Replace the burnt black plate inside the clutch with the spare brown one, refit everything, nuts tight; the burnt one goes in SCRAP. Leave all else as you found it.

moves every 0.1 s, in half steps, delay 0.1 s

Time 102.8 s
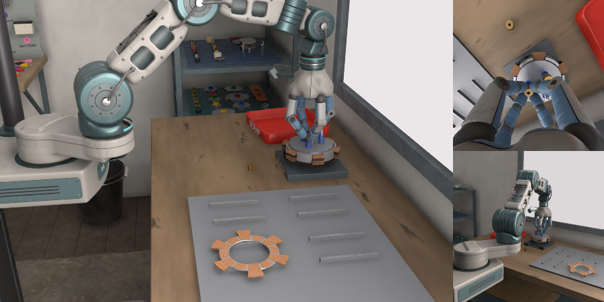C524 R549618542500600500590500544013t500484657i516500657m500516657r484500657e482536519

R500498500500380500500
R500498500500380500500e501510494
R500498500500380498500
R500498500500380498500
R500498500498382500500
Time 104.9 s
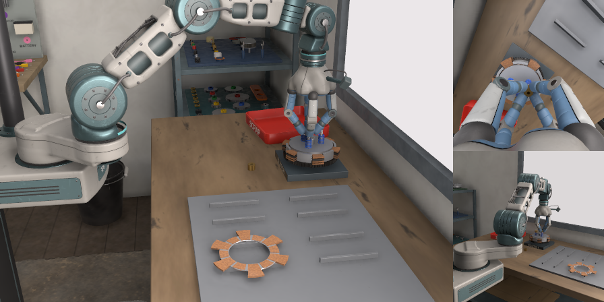C524 R549615542500600500400500506013t500484657i516500657m500516657r484500657e482540516

R489470507500524500500t500511494i485500492r516500491
R482480512500548500500e485490499
R474486520500570500500
R465494525500588500500
R460500530500600500500
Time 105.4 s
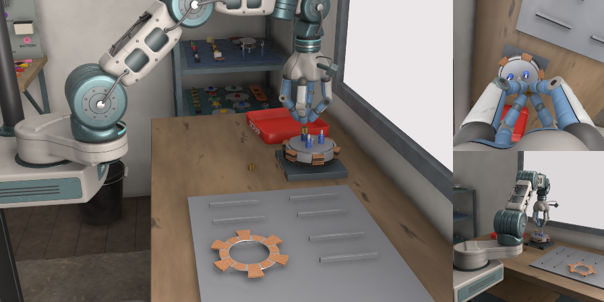C524 R545608544500600500408500538013t500484657i516500657m500516657r484500657e479536517

R458506530500604500500
R458510530500606502500
R458516530500606502500
R460522530500606500500
R458530530500606500500e481496506
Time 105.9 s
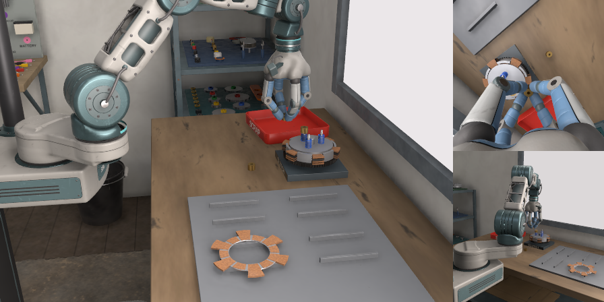C524 R534610552500600500477500597013t500484657i516500657m500516657r484500657e472530519

R460534530502606500500
R459538528502606500500
R460542530500606502500
R462546529500596502500
R468546524500582500500
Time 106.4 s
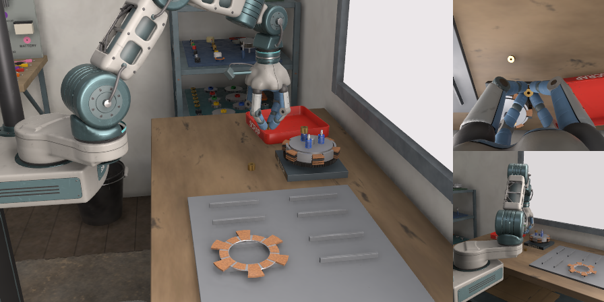C524 R523620560500600500568500573013t500484657i516500657m500516657r484500657e468529522

R477546516502560500500
R488546509502536500500
R495546503500516500500
R498542500500506500500m501482490
R500538500
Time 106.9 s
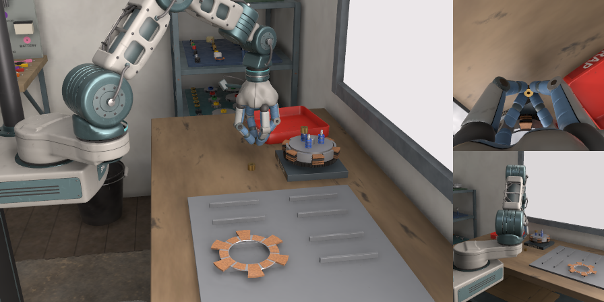C524 R518633564500600500594500534013t500484657i516500657m500516657r484500657e469531526

R500534498
R500528500
R500520500
R500510500
hold
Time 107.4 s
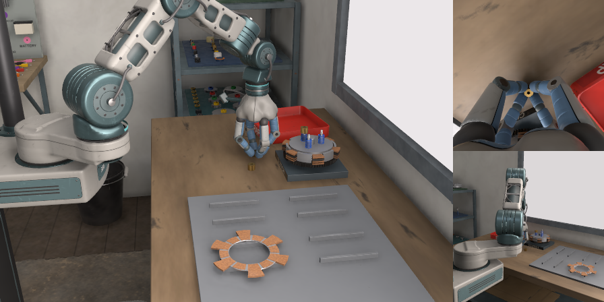C524 R518641564500600500594500533013t500484657i516500657m500516657r484500657e471534528

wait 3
R500502500
hold
hold
R500504500t500506497i493500496m501491495r508500496
Rt500500501i499500500m500499500r499500500
Rt500498500i502500500m500502500r498500500
Rt500496500i504500500m500504500r496500500
Rt500493499i507500500m500507500r494500500
Rt500492500i508500500m500508500r492500500
Rt500492501i507500501m500508501r492500501
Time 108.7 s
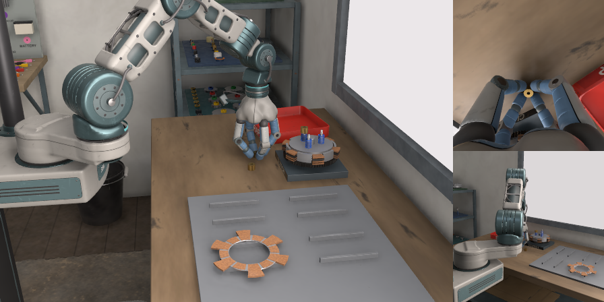C524 R518642564500600500594500533020t500480657i520500657m500520657r480500657e472534528

Ri506500501m500506501r493500501
R500494500i502500500m500503500r497500500
R500480500t500504498i493500497m500492497r508500497
R500464500t500510496i484500494m500484494r516500494
R500452498t500512495i482500492m500481492r519500492
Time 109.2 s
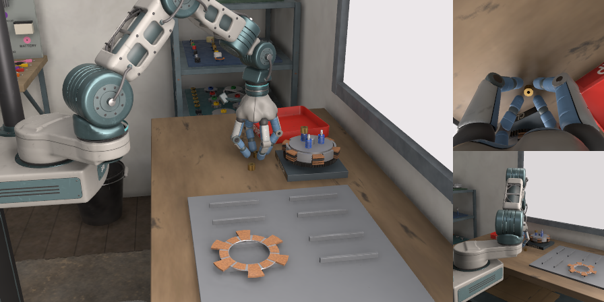C524 R518640564500600500594500533033t500474657i525500656m500526657r474500657e471533528

R504448499500506500500t500498502i503500502m500503502r497500502e486490485
R508450498500516500500t500493504i511500505m500511505r489500505e489490486
R513452495500536500500
R523454493500558500500
R530456489500580502500i503500501
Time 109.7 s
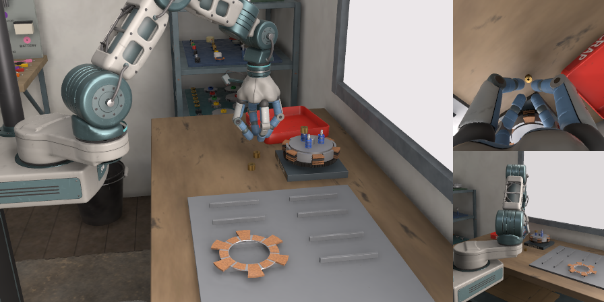C524 R519627564501600500598499521027t500476657i522500656m500522656r477500656e468530525

R536460486500596502500
R538464485500602500500
R540466485500604500500
R540470485500606500500
R540474485500606500500e519508502
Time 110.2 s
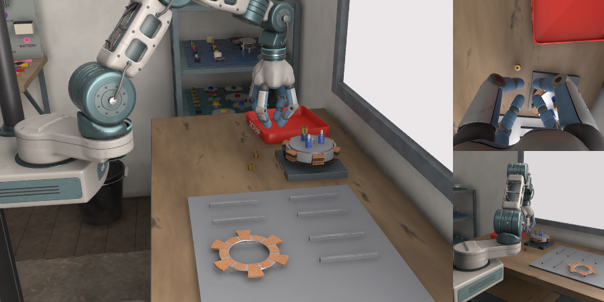C524 R529616560500600500580500440030t500475658i525500657m500524657r475500657e471528524

R540480485500606500500e520512499
R540486485500606500500
R540492485500606500500
R540496487498606500500
R538498485500600498500
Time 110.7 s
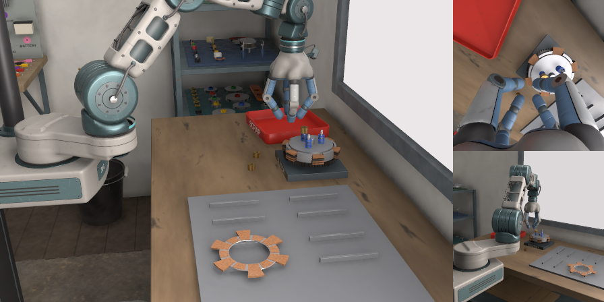C524 R539611556500600500494500400030t500475658i525500657m500524657r475500657e476530525

R534500488500590498500
R524500490500570500500
R517502494500546500500
R509502496500526498500
hold
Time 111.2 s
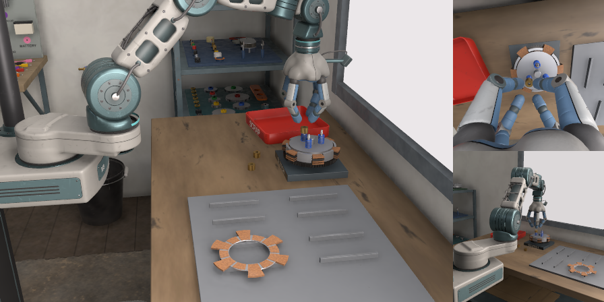C524 R547611553500600500429500429030t500475658i525500657m500524657r475500657e481533527

R500500500500502500500
hold
hold
hold
hold
hold
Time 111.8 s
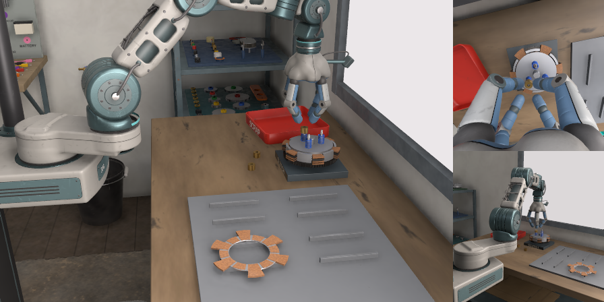C524 R548611553500600500426500433030t500475658i525500657m500524657r475500657e481533527

R500510500t500502499i497500499m500497499r503500499
R500522498t500506498i491500497m500491497r508500497
R498530498t500503499i497500499m500497499r503500499
R500528500t500506498i492500497m500492497r508500497e505510497
R500524500t500498501i504500502m500504502r497500502e507512496
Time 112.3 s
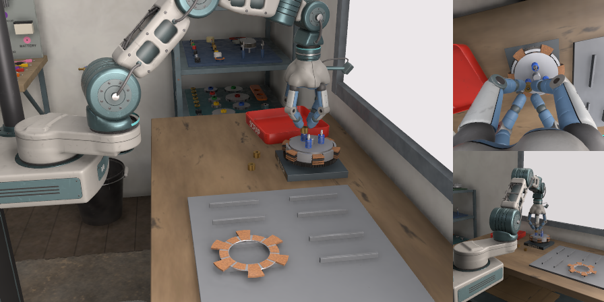C524 R547616553500600500426500433021t500479656i520500656m500519656r480500655e482534527

R500518500i504500502
hold
hold
hold
R500500498500496500500t500504500i496500500m500495500r504500500
R500500500500492500500m500495500
